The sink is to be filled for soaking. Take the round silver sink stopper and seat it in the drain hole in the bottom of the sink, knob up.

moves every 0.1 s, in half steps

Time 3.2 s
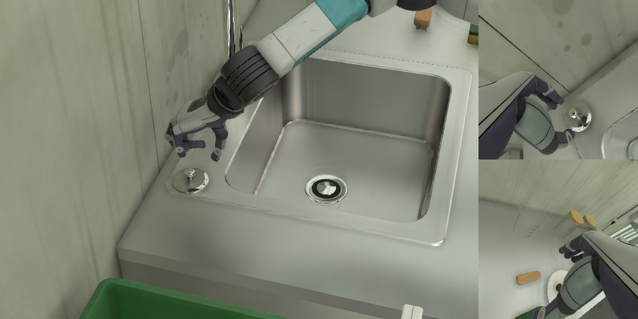C540 R605676638500600500454500589093t515490622i521603619m504605623r487605619l472601598e699637619 L474725520501600500595499468044t515482622i523423623m507423623r491469578l482468570e565652542

L500498500
L497502501t500498500i500503500m500502500
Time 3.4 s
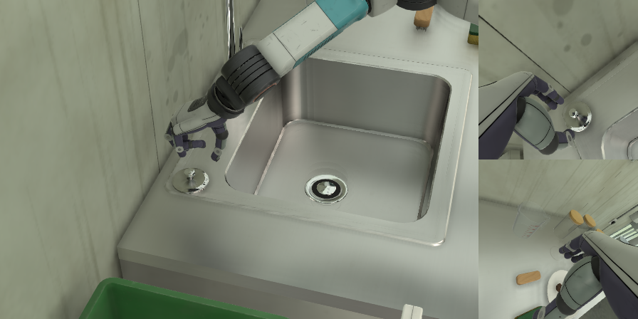C540 R605676638500600500454500589093t515490622i521603619m504605623r487605619l472601598e699637619 L474725520500600500595500468044t515482622i523423623m507423623r491469578l482468570e565652542

L489510504t500495500i500505500m500505500
L482522507t501484496i499509499m500508498r500500498l501500499
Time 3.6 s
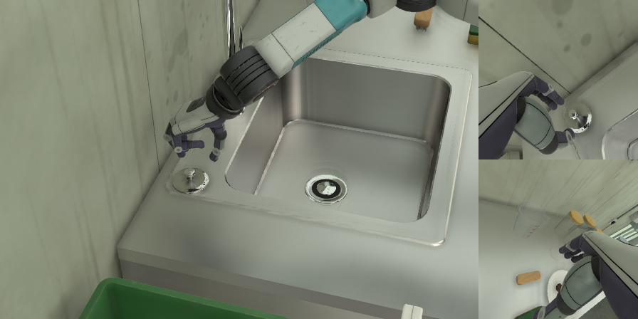C540 R605676638500600500454500589093t515490622i521603619m504605623r487605619l472601598e699637619 L474726520500600500595500468042t515481622i523425623m506424623r491469578l482468570e565653541

L476536509t500499500i500502500m500501500r500500501l500500501
L481544509t500498500i500502500m500501500r500500501
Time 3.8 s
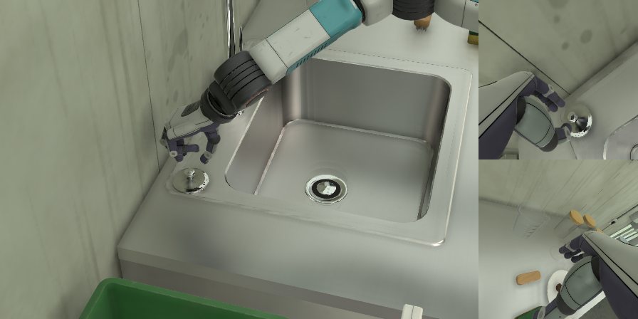C540 R605676638500600500454500589093t515490622i521603619m504605623r487605619l472601598e699637619 L471729521501600500595499468029t516473621i523430623m506429622r491469577l482468570e563656540

L489540504t499505501i501498500m500499501r500500501
L495532502
